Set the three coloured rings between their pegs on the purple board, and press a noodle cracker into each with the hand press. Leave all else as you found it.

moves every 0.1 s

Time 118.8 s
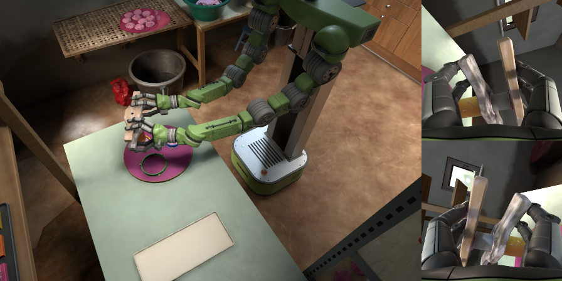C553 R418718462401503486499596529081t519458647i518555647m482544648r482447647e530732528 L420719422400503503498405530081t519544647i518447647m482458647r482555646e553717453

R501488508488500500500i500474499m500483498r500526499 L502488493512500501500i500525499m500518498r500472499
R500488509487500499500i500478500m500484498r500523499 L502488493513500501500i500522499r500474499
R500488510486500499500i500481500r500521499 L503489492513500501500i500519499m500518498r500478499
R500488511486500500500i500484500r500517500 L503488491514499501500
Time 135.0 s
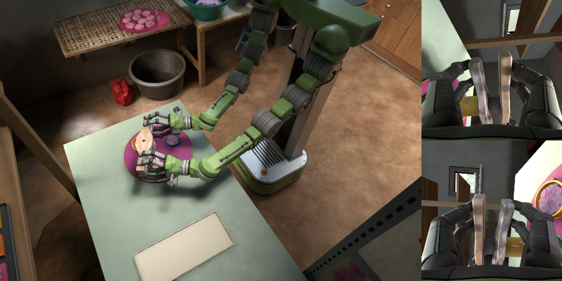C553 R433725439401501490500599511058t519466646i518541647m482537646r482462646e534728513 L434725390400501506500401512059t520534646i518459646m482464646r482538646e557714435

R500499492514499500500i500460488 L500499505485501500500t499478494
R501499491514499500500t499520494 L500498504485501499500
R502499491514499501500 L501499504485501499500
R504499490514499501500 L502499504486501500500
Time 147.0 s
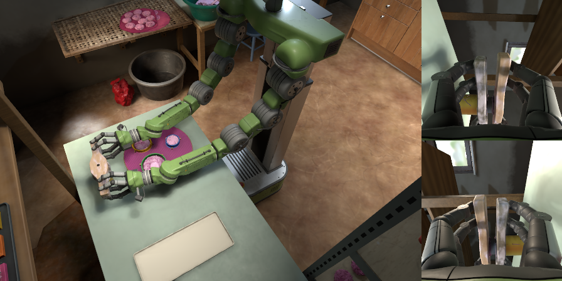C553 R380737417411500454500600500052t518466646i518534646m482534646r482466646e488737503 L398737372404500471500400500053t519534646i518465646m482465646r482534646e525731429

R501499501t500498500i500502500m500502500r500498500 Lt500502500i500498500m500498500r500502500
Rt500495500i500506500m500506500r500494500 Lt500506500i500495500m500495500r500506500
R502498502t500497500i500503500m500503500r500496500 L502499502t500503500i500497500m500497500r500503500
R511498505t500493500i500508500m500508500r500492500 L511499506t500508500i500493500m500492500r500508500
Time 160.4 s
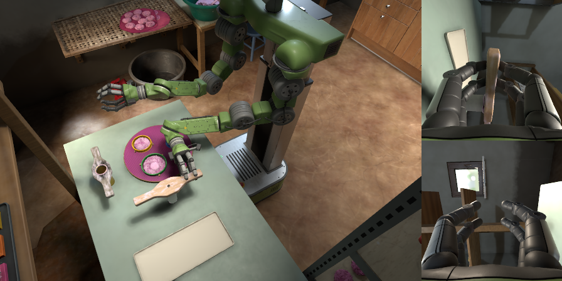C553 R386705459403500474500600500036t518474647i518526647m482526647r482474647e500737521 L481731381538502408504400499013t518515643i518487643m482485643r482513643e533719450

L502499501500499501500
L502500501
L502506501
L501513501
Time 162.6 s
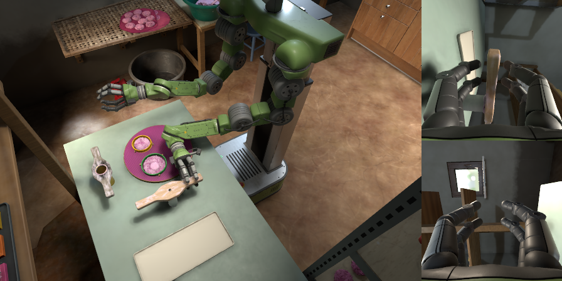C553 R386705459403500474500600500036t518474647i518526647m482526647r482474647e500737521 L481739381539503408505400499039t518528647i518473646m482473646r482527646e532722450

R494499528500506501500 L494498519
R490500543500509500500 L490493527500501500500
R489499549500510500500 L489485527500502500500
R491499541500508500500 L491475520500503500500
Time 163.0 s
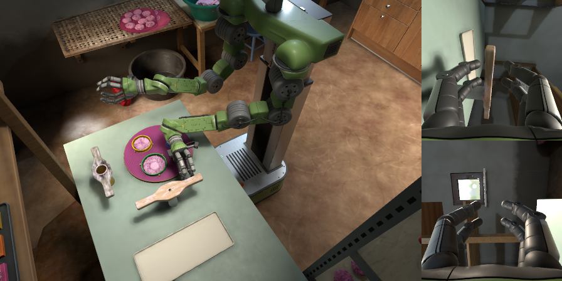C553 R382705474401500484500600500036t518474647i518526647m482526647r482474647e500738525 L478737390538503407505400499039t518528647i518473646m482473646r482527646e530720453

R496499522 L492463510500506500500
L489455501500508500500
L484452494500510500500
L479451491499512500500
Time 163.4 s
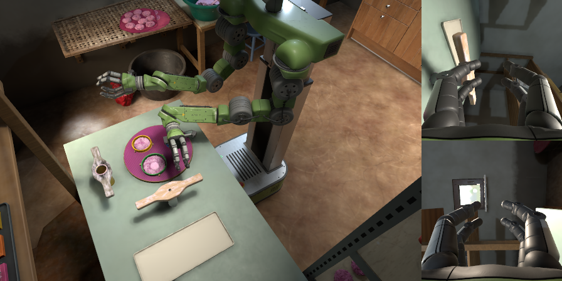C553 R381705479401500487500600500036t518474647i518526647m482526647r482474647e501738527 L472720391527503404505400498039t518528647i518473646m482473646r482527646e532716455

L477451490499513500500
L481460493500510501500
L491478496500506501500
L498494499
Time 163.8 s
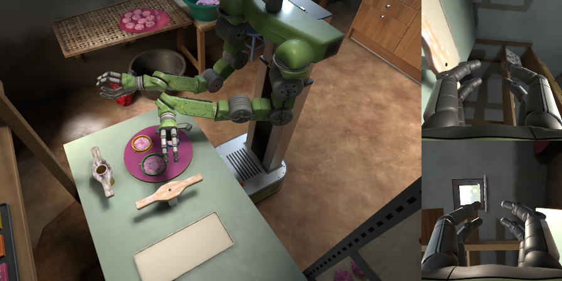C553 R380705479401500488500600500036t518474647i518526647m482526647r482474647e501738526 L464704388514503401505400498039t518528647i518473646m482473646r482527646e531713454

hold
hold
hold
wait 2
L502500499
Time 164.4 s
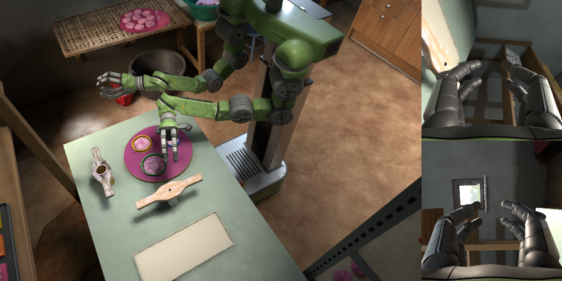C553 R381705479401500488500600500036t518474647i518526647m482526647r482474647e501738526 L464704388514503401505400498039t518528647i518473646m482473646r482527646e532713454

hold
hold
hold
hold
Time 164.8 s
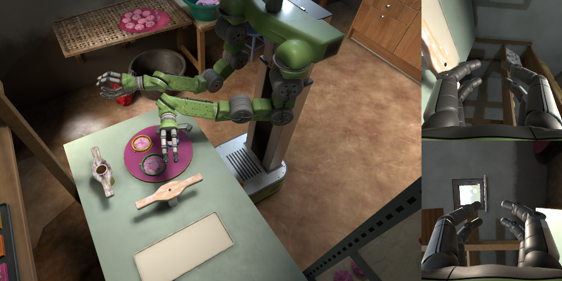C553 R381705479401500488500600500036t518474647i518526647m482526647r482474647e501738526 L464705388514503401505400498039t518528647i518473646m482473646r482527646e532713454

hold
hold
hold
hold
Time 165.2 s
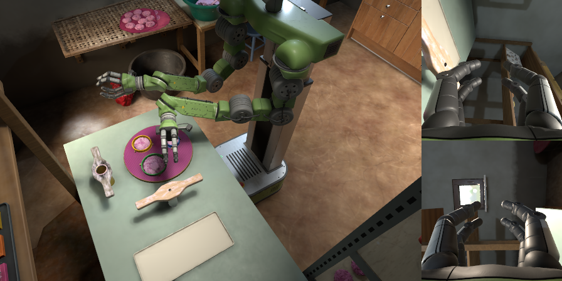C553 R381705479401500488500600500036t518474647i518526647m482526647r482474647e501738526 L464705388514503401505400498039t518528647i518473646m482473646r482527646e532713454

done
